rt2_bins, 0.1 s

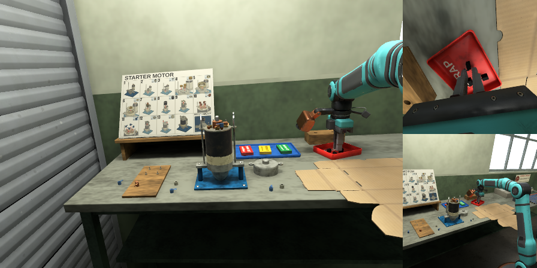R 701 -473 29, 0 0 -100, -90 45 0, 12. Camera 61 352 385, 90 -35 -28, -38 -92 -8

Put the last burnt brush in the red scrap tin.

0 128 128 129 128 128 128 214
